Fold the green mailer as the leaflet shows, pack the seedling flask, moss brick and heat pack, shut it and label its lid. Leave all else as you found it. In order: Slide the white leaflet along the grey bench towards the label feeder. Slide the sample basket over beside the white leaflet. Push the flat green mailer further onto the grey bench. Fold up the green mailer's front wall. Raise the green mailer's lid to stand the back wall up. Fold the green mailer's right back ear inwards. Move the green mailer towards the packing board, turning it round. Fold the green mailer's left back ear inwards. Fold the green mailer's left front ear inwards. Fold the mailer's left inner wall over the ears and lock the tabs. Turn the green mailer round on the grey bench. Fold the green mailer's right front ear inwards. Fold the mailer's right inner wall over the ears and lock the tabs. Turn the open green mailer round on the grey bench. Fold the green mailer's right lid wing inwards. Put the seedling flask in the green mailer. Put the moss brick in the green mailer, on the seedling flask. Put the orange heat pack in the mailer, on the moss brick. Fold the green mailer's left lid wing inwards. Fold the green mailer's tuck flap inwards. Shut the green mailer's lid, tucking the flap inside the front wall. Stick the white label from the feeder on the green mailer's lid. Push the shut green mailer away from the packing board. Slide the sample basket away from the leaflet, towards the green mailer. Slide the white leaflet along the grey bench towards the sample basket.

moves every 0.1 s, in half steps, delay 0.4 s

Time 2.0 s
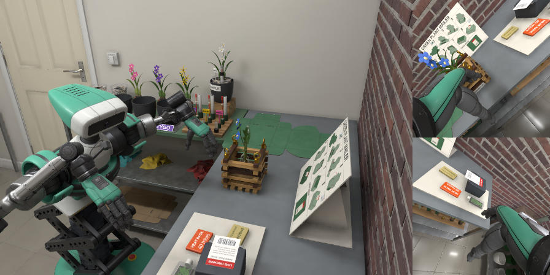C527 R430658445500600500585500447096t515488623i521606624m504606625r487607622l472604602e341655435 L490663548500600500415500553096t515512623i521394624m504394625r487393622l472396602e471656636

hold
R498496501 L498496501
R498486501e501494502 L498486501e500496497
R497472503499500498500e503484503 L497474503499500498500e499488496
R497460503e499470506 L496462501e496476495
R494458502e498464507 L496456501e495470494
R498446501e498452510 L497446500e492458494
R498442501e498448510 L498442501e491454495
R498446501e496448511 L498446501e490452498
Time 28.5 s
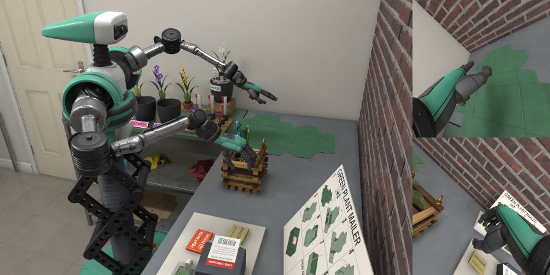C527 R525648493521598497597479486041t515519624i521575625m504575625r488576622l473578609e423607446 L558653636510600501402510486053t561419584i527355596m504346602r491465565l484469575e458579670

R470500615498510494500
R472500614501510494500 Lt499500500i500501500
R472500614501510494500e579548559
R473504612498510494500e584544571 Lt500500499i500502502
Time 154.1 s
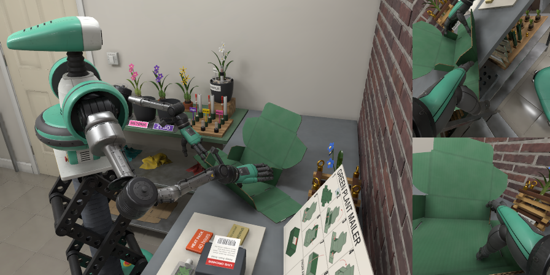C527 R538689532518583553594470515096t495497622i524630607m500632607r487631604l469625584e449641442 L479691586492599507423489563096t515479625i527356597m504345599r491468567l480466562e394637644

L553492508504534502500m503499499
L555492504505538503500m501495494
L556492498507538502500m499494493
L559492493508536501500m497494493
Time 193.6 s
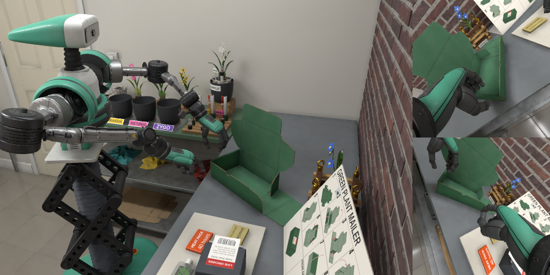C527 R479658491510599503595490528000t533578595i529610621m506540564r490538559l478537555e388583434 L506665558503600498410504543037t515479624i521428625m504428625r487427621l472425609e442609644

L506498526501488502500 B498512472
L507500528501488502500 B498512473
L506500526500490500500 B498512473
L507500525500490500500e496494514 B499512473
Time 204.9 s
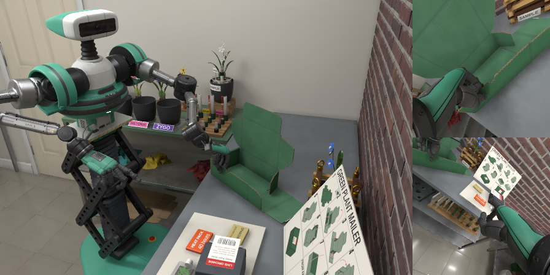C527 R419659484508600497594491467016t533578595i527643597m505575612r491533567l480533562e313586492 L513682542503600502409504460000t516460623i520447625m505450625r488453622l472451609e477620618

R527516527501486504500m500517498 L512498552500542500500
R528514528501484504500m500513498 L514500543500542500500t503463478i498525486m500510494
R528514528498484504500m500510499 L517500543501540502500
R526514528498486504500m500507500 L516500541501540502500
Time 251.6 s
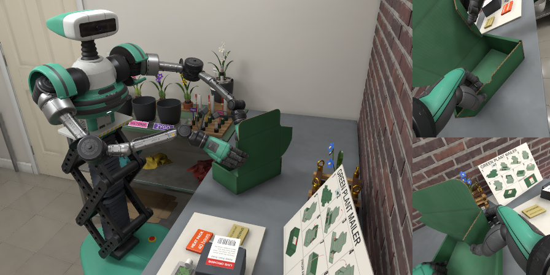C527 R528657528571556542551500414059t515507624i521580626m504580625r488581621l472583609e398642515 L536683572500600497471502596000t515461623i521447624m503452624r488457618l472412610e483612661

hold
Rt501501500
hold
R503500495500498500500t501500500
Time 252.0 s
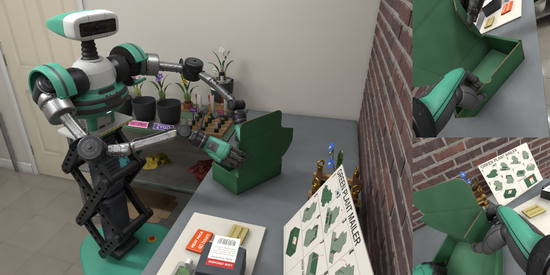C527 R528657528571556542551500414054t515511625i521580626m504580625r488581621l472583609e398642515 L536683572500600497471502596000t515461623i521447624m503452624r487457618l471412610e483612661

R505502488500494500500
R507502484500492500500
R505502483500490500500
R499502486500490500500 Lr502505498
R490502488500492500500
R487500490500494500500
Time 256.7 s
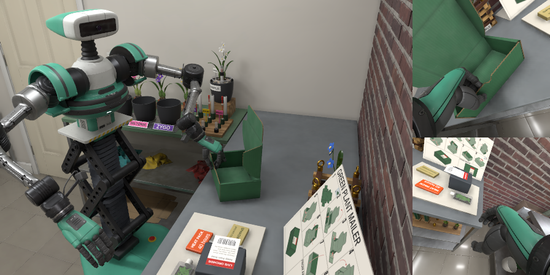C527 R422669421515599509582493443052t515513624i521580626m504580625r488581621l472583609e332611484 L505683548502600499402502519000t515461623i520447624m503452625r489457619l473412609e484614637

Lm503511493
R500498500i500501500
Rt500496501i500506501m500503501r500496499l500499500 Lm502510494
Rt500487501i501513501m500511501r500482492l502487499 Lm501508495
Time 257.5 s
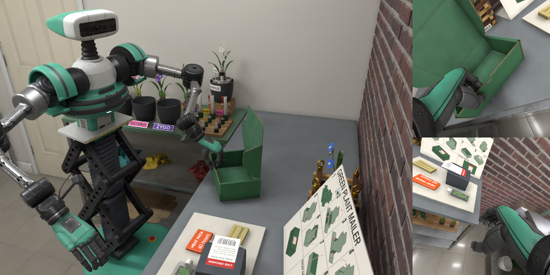C527 R421669420513599507582493444057t515511625i521584626m504582626r488578620l472582609e332611484 L505683549502600500402502519000t515461623i520447624m506452624r489458619l473412609e484614636

Rl500501485
hold
Rl501501497 L500500500t497479491i500514494m500504498r501504497
Lt499496499i500502499m500501500r500501499
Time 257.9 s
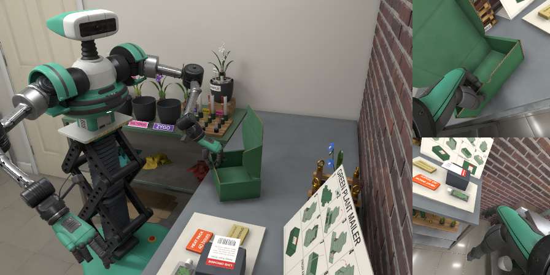C527 R421669420513599507582493444096t515488623i523605624m506605626r490540571l478538569e332611484 L505683549502600500402502519000t515461623i520447624m505452625r489457619l473412609e484614636

Rl500500499 Lt500501500i500499500m500499500r500499500l500499500
Lt500501500i500498500m500498500r500499500l500498499
Lt499501500i500498500m500498500r500498500l500497499
Lt499502500i500498500m500497500r500497500
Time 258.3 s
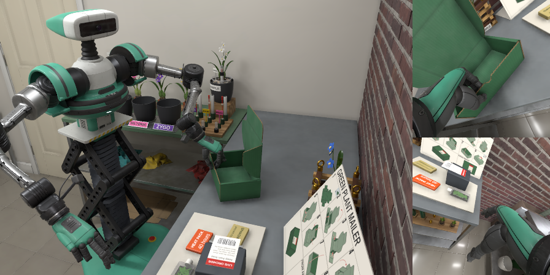C527 R421669420513599507582493444096t515488623i523605624m506606625r490540567l479539561e332611484 L505683549502600500402502519000t515461623i519447624m505452625r489457619l473412609e484614636

Lt499507500i500493500m500490500r499486503l499492497
Lt500513500i501487500m500484500r499484502l500492496
Lt500510501i501490501m500486500r499481502l500492496
L500500500498500501500t500505501i501494501m500491501
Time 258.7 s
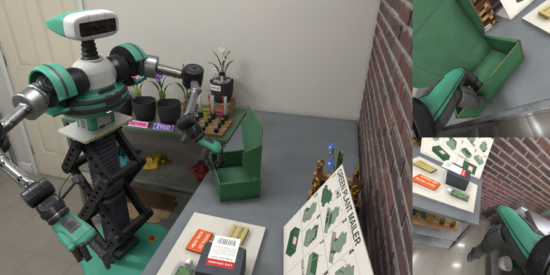C527 R421669420513599507582493444096t515488623i523605624m506606625r490540567l478539560e332611484 L505683549502600500402502519002t516464624i519444625m505449625r489455619l473411609e484614636

Lm500496500r500494500l500498499e502492499
Lr500497500l499498499
Ll499499500
Li500499500l499500500
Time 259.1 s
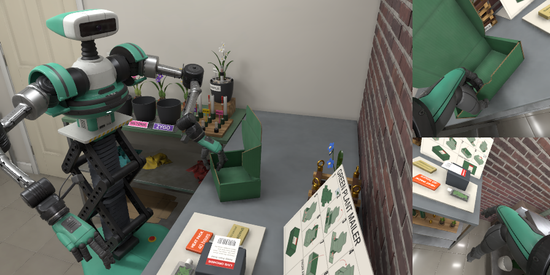C527 R421669420513599507582493444096t515488623i523605624m506606625r490540567l478539560e332611484 L505683549502600500402502519027t515475624i520433625m505434625r488436621l473405607e484614636

Ll500501500
Ll500502501
Ll500503501
Rt500501500i501496501m500499500 L500496500t500501500i500499500m500498500r500498500l500502501
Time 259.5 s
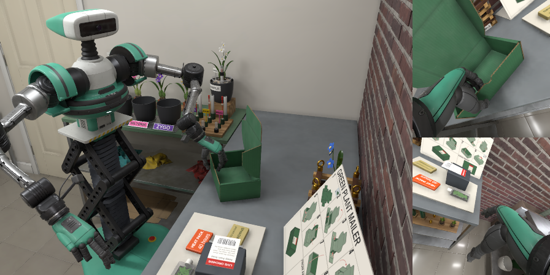C527 R421669420513599507582493444096t515488623i523605624m506606625r490540567l478539560e332611484 L505683548501600499402502519029t515475625i521432626m504431625r488432621l472405607e484613636

Rt500507501i501490501m500493500 L498472501t500507500i500493500m500493500r500492500l500496499
Rt500512501i500486501m500488500 L496438501t500511500i500489500m500489500r500488500l500492497
Rt500515501i500488500m500488500 L488408510498504501500l500495498
Rt500511500i500496500m500488500 L478396521497508503500l500498499
Rt500505500i500496500m500495500 L473408540489516506500l500502501e507460575
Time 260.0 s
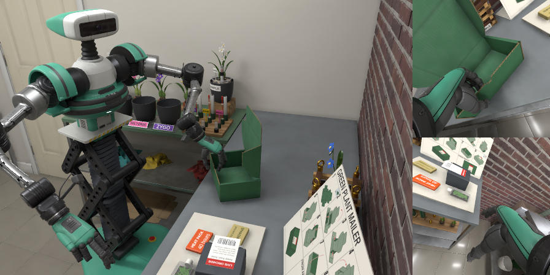C527 R421669420513599507582493444096t515488623i523604625m506606625r490540567l478539560e332611484 L505683548501600499402501519029t515475625i521431626m504431625r488431621l472408608e484613636

Rt500503500m500496500 L472428557482526510500l500503501e499468607
Rt500506500m500499500r500500499l501500499 L470458568479532512500l500503502
Rt500501500i500500499l501500500 L469480569479534512500l500503501
Ri500500499m500499500 L469494569479534512500l500504502
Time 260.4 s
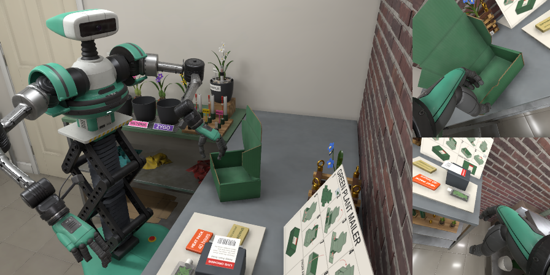C527 R421670420513599507582493444072t515504624i524590626m506592625r490540567l478539560e332611484 L502667550501600498402501521050t515486625i521420626m504420625r488420621l472401605e486607641

Ri501500500 L469498569479534512500l500503501
Ri500500501 L468500568479534512500l500502501
L469502567479534512500l500503501
L470502568479534512500l500504501
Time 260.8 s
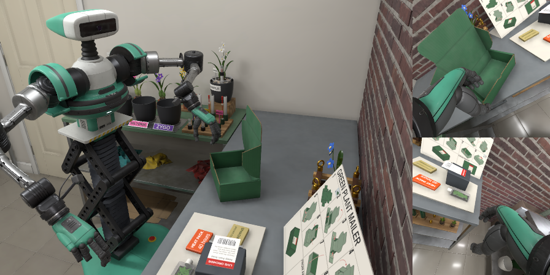C527 R421669420513599507582493444064t515508624i524587625m506588625r490540566l479539560e332611484 L496657562493599486408499540051t515486625i521420626m504420625r488419621l472406607e484603664

L472502567479532512500l500501500
L481500546484522508500l500502500
Ll500504500
Ll500504500
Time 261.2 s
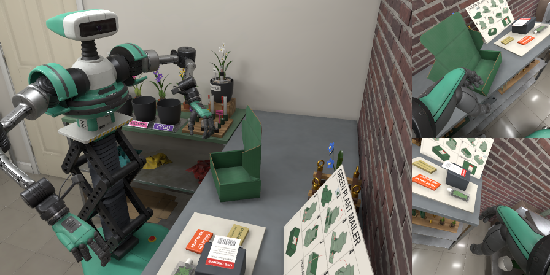C527 R421669420513599507582493444066t515507624i524588626m506588625r490540566l479539560e332611484 L489657575481595475421500561051t515486625i521420626m504420625r488419621l472410609e473603687

Ll500503500
hold
hold
hold
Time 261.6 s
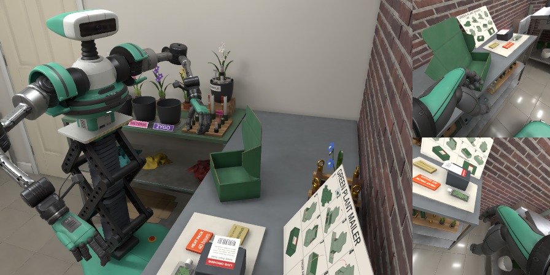C527 R421669420513599507582493444066t515507624i524587626m506588625r490540566l479539560e332611484 L485657584472590468431504573051t515486625i521420626m504420625r488419621l472414610e463601699

B504498506
B512495518
B523491533
B532488544
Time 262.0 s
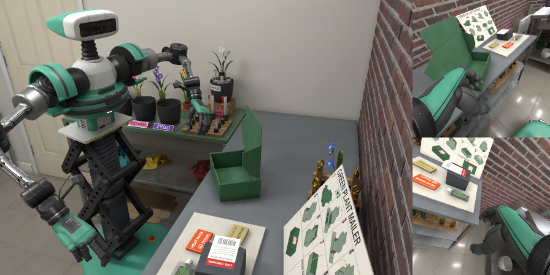C527 R421669420513599507582493444066t515507624i524587626m506588625r490540566l479539560e332611484 L485657584471590468431504573051t515486625i521420626m504420625r488419621l472417610e463601699

B537486551
B537487552
B533488547
B525491537
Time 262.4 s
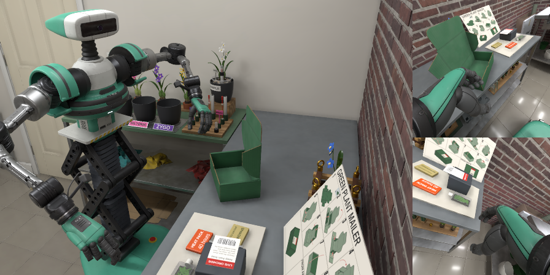C527 R431668419514599507585492448066t515507624i524587626m506588625r490540566l479539560e340611478 L487656586473590467428504569051t515486625i521420626m504420625r488419621l472417610e461601699

B515494523
hold
hold
hold
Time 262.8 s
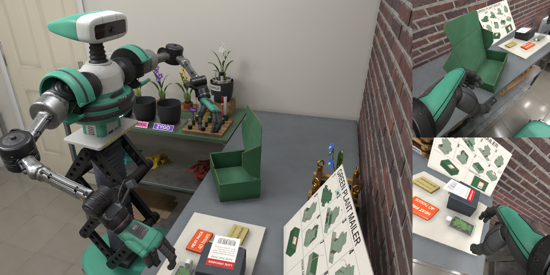C527 R468670415511599510591494460066t515507624i524587626m506588625r490540566l479539560e368611462 L500657588477591464419503559051t515486625i521420626m504420625r488419621l472417610e456601697

hold
hold
hold
hold
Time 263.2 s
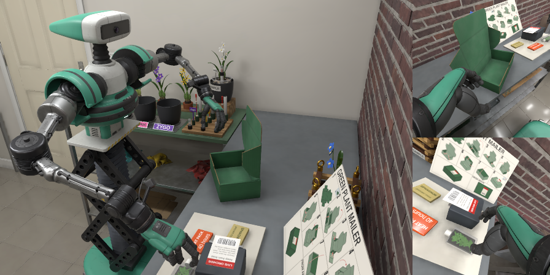C527 R477670416511599510593493464066t515507624i524587626m506588625r490540566l479539560e376611458 L502657590479590463417503555051t515486625i521420626m504420625r488419621l472417610e455601697

hold
hold
R495540497
R491580495500498500500
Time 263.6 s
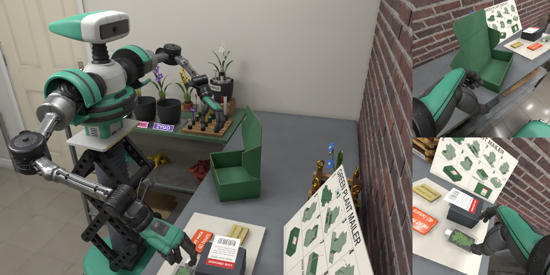C527 R477670416511599510593493464066t515507624i524587626m506588625r490540566l479539560e375611458 L502657590479590463417503555051t515486625i521420626m504420625r488419621l472417610e455601697

R491598495
R495584497500498500500
R496566498
R497546500
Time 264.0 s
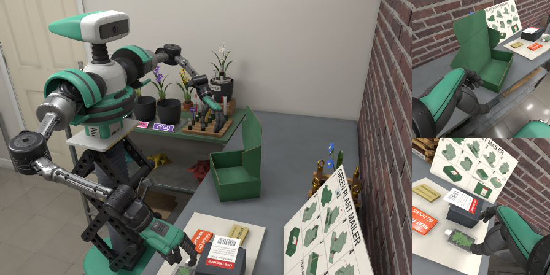C527 R476671415512599510593493464066t515507624i524587626m506588625r490540566l479539560e376612458 L502657590479590463417504555051t515486625i521420626m504420625r488419621l472417610e455601697

R500522500
hold
R500500500
hold
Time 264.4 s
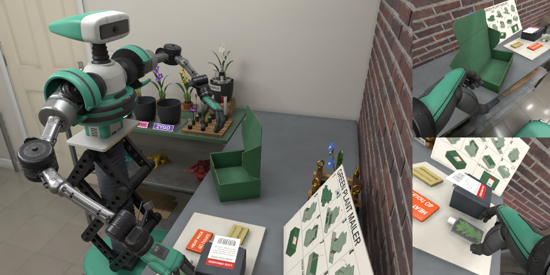C527 R475689415511599511594493465066t515507624i524587626m506588625r490540566l479539560e379619460 L502657590479590463417503555051t515486625i521420626m504420625r488419621l472417610e455601697

hold
Rt500505500i500497500m500495500
hold
Rt500505500m500495500
Rt500504500i500497500m500495500
Rt500504500i500496500m500495500
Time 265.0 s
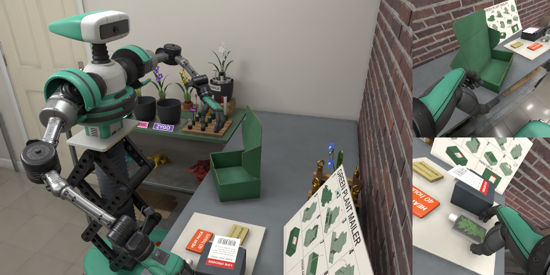C527 R475692415511599511593493465066t515507624i524587626m506588625r490540566l479539560e380621460 L502657590479590463417503555051t515486625i521420626m504420625r488419621l472417610e455601697

Rt500504500m500495500
Rt500499500i500496500m500499500
Ri500495500
hold
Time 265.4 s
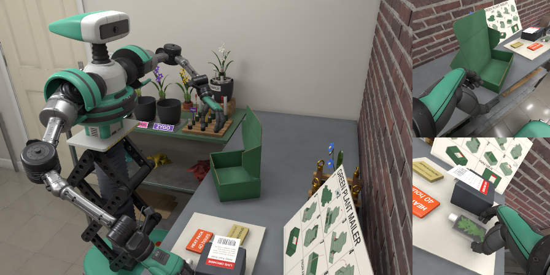C527 R475692415511599511593493465056t515512624i524584626m506582626r490540566l479539560e380621460 L502657590479590463417503555051t515486625i521420626m504420625r488419621l472417610e455601697

Rt500503500i500499500m500498500
Rt500509499i500499499m500496499r500500499l500500499
Rt501513499i500496499m500495499r500500497l500500497
Rt501513499i499495499m500494499l501500497
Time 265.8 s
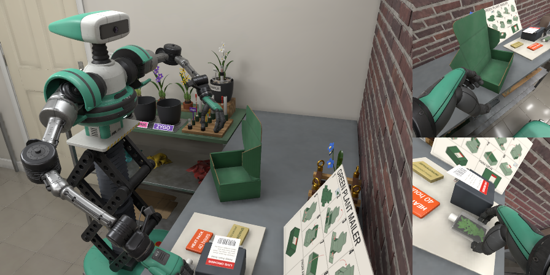C527 R475692415511599511593493465053t515511624i524579626m506579626r490540566l479539560e380621460 L502657590479590463417503555051t515486625i521420626m504420625r488419621l472417610e455601697

Ri499493500m500493499r500500497
Rr500500497l501501498
Ri500493499l500500498
Rr500500497l500500498
R500498500t500513499r500501497l500500498
R500488500
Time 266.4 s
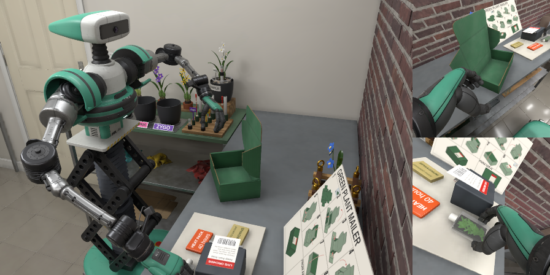C527 R475692415511599511593493465050t515514624i523579625m506578626r490540563l479539557e380621460 L502657590479590463417503555051t515486625i521420626m504420625r488419621l472417610e455601697

R500478500i499495499r500501498l500501498
R500472500
R500472500
Rt501513498r500501499l500501498
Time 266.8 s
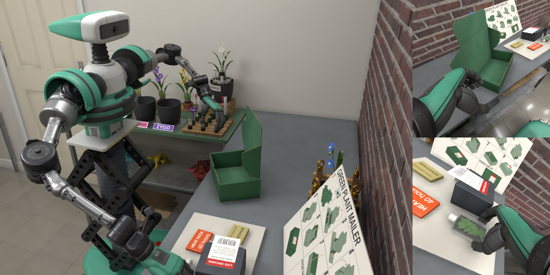C527 R475692415511599511593493465050t515513624i524578625m506578626r490540559l479540554e380621460 L502657590479590463417503555051t515486625i521420626m504420625r488419621l472417610e455601697

R500492500
hold
Ri500494500r500501499
hold
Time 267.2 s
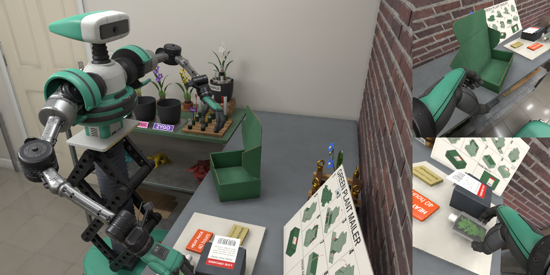C527 R475687415511599510593493465050t515513625i523578625m506578626r490541558l478541552e379618460 L502657590479590463417503555051t515486625i521420626m504420625r488419621l472417610e455601697

R497482518
R491454546500498500500
R495442576500496500500
R510456598502492499500
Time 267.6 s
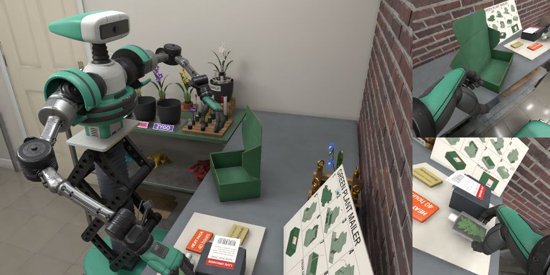C527 R475687415511599510593493465050t515513624i524578625m506578626r490542557l478542551e378618459 L502657590479590463417503555051t515486625i521420626m504420625r488419621l472417610e455601697

R526472611502490499500
R533480613503488500500
R534480611501490502500
R533480610500490500500
